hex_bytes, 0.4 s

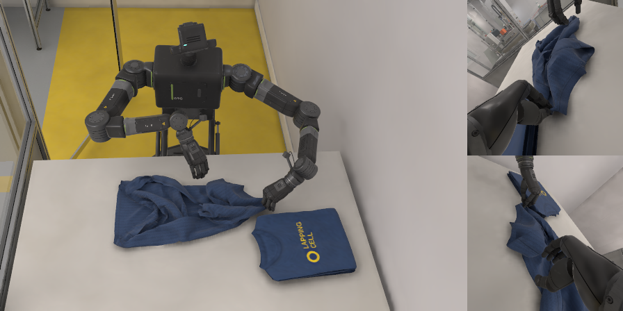R -20 1566 1255, 4 100 -5, 61 -6 -79, 40, tips 15 19 125, 21 74 125, 4 74 125, -13 75 122, -28 77 109. L 260 1632 1154, -13 99 -6, 89 14 44, 0, tips 14 -45 124, 22 -51 126, 5 -48 124, -13 -47 122, -28 -49 109. Base. Camera 2465, 6 76 65, 100 -8 0

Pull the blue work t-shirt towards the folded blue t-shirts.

A8097B9398227F9845956800800800800800800800800800800800800800800800800800800800800800FFF800800800800800800800800800800800800800800800800800800
